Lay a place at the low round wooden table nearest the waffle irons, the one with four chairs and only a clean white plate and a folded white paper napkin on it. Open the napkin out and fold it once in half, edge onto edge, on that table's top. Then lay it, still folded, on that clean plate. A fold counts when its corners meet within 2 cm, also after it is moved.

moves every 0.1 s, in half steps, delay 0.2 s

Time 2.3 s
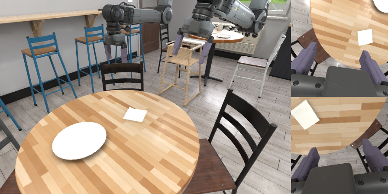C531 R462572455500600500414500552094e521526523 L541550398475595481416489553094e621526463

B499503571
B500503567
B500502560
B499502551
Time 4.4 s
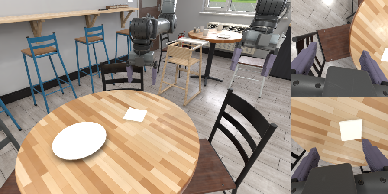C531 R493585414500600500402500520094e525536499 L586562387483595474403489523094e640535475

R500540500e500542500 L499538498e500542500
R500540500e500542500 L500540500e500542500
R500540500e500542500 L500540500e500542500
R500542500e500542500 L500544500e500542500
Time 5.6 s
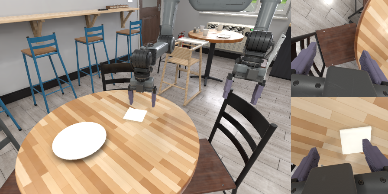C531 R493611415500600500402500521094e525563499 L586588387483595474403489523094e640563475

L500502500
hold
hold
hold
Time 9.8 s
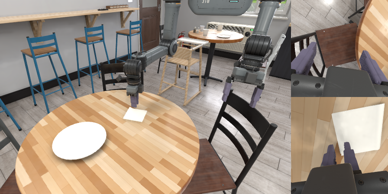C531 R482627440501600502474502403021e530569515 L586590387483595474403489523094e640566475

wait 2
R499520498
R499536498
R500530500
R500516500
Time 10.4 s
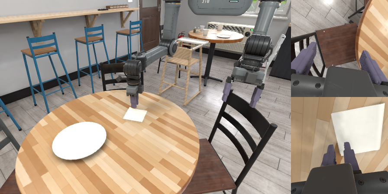C531 R482631440501600502474502403021e529569515 L586590387483595474403489523094e640566475

R500508500
R500506500
hold
hold
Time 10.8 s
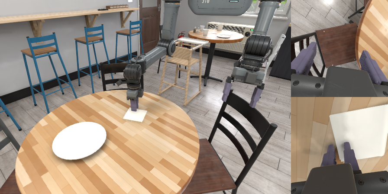C531 R482634440501600501474502403021e528569515 L586590387483595474403489523094e640566475

R503504501500500500479
hold
hold
hold
hold
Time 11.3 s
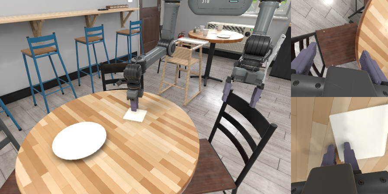C531 R482634440500600501474501403015e528569515 L586590387483595474403489523094e640566475

hold
hold
R501502502
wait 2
R503488507502500499500
R503474512
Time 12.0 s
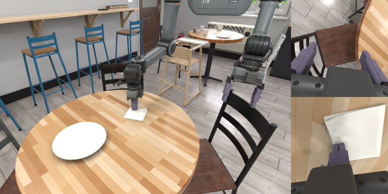C531 R482634440500600501474501403001e528569515 L586590387483595474403489523094e640566475

R503466512502500499500
R503462514504500499500
R503456514506500498500
R504454511506500498500
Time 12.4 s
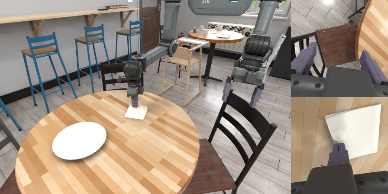C531 R482628442501600502474503403001e532569516 L586590387483595474403489523094e640566475

R500450500508500499500
R496452489510500498500e483498474
R490460470510500498500
R486472454509500496500
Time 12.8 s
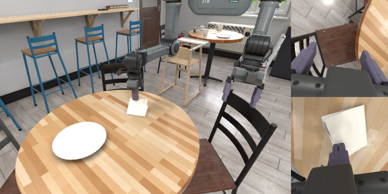C531 R483618444502600507474508404001e532569512 L586590387483595474403489523094e640566475

R485484446509500496500
R485494441510500498500
R486502443510500498500
R484506444507500497500
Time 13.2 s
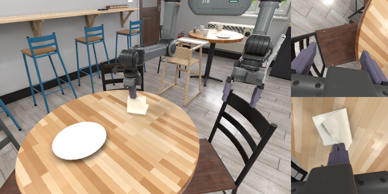C531 R480612432504599516475516405001e524566500 L586590387483595474403489523094e640566475

R483514446507500497500
R486522449508500499500
R488528453508500499500
R490532459507500497500
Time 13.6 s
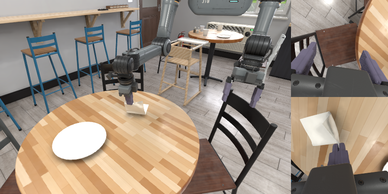C531 R476615420506597522475523406001e515560487 L586590387483595474403489523094e640566475

R490536465507500497500
R493538471507500497500
R494538479506500498500
R496536484506500500500
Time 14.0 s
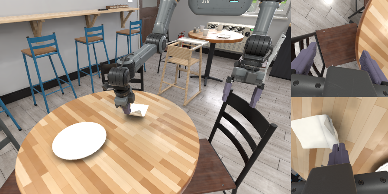C531 R474623412508595529475530408001e507552476 L586590387483595474403489523094e640566475

R498534490506500500500
R500528494504500499500
R499518498
hold
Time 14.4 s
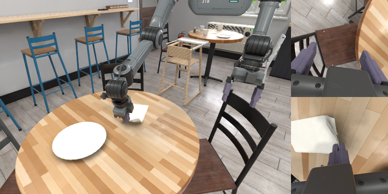C531 R474630409509594532476534409001e503543467 L586590387483595474403489523094e640566475

hold
hold
hold
R500500500500500500513
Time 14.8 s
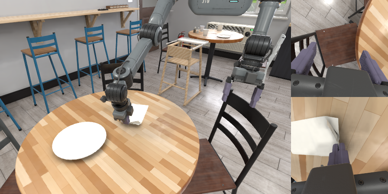C531 R474631409509594532476534409001e503542466 L586590387483595474403489523094e640566475

hold
hold
hold
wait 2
R500498500500502500500
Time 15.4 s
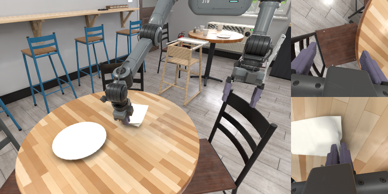C531 R474631409509594532476534409014e503542466 L586590387483595474403489523094e640566475

R499490496499512503500
R497484493498520505507
R499478492498524505500
R502474495498526505500
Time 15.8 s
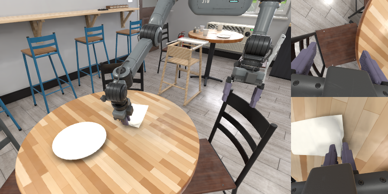C531 R473629408510595531468532411021e503543467 L586590387483595474403489523094e640566475

R506470498496528506500
R508472499496530506500
R507480501498532505500
R506490504498534505500
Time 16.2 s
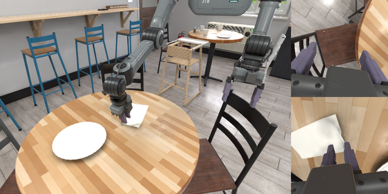C531 R474624408511596526451529418021e507549472 L586590387483595474403489523094e640566475

R511496513497534508500
R520500522497534508500
R528502532497536508500
R534502536497536508500
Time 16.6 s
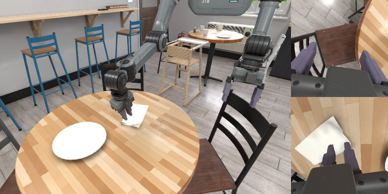C531 R477622410513597520428523435021e512555479 L586590387483595474403489523094e640566475

R538502541497536508500
R539502545496536506500
R537502544496536506500
R535502540497536508500
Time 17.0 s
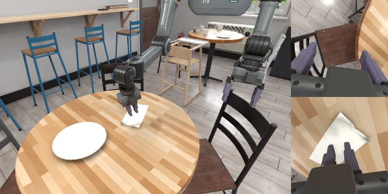C531 R485622419512598513411516457021e520563492 L586590387483595474403489523094e640566475

R528502532497534508500
R524504527497534508500
R519506520496534506500
R514510518496532506500
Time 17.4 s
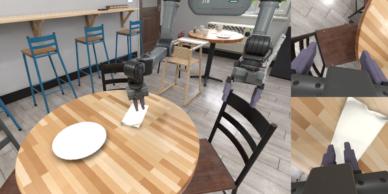C531 R491622427509599507402510482021e526568504 L586590387483595474403489523094e640566475

R511512517497532508500
R510512515499530507500
R508514514498528505500
R506514510496526506500
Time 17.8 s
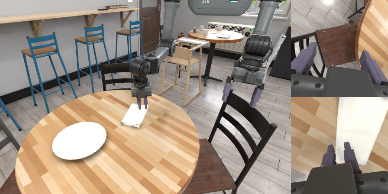C531 R494625431505600503400505506021e528569511 L586590387483595474403489523094e640566475

R506514510498524505500
R504512509497520503500
hold
R500502500500504500500
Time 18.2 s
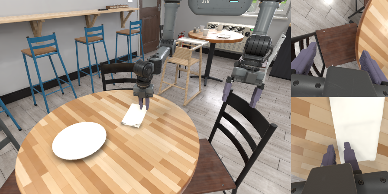C531 R495628433502600500403502524021e530569514 L586590387483595474403489523094e640566475

hold
hold
R500518494500496500497
R500536485500492500500
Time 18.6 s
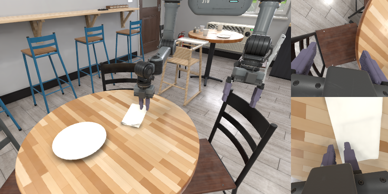C531 R495628433502600500403502526021e530569514 L586590387483595474403489523094e640566475

R501530487
R500514494
R498506501
R499504503
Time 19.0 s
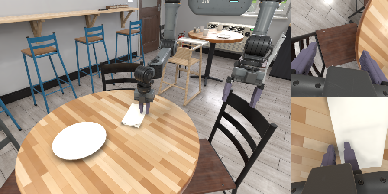C531 R495633431502600500403502523021e532569511 L586590387483595474403489523094e640566475

hold
hold
hold
hold
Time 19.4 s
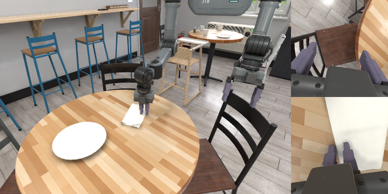C531 R495634431501600500403501523018e532569511 L586590387483595474403489523094e640566475

R500502500500500500494
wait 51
R502502499500500500507
hold
hold
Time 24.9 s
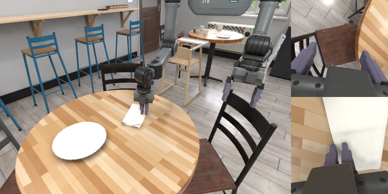C531 R495634431501600500403501523012e532569511 L586590387483595474403489523094e640566475

hold
hold
R501502502501500502500
hold
R500502500501500502500
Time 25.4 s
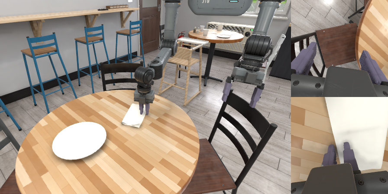C531 R495634431501600500403500523019e531569512 L586590387483595474403489523094e640566475

R500502500
hold
hold
R500502500500500500493
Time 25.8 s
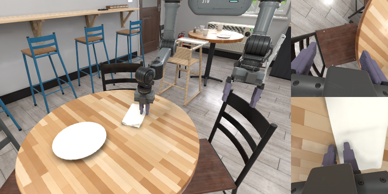C531 R495634431499600501403499523019e531569512 L586590387483595474403489523094e640566475

hold
hold
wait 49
R502502499499500498507
hold
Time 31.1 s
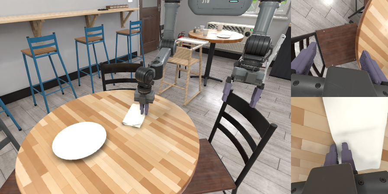C531 R495634431499600500403499523012e530569512 L586590387483595474403489523094e640566475

hold
hold
hold
hold
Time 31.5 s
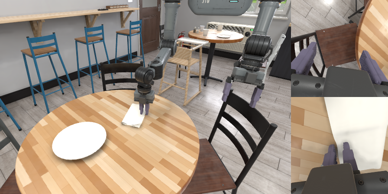C531 R495634431500600500403500523019e531569512 L586590387483595474403489523094e640566475

hold
hold
R501502502499500498500
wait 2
R500502500499500496500
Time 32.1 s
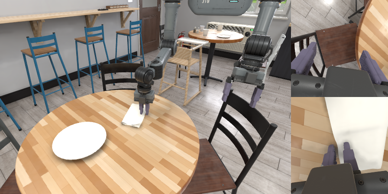C531 R495634431501600500403501523019e531569512 L586590387483595474403489523094e640566475

R500502500499500496491
hold
R501502502501500497500
hold
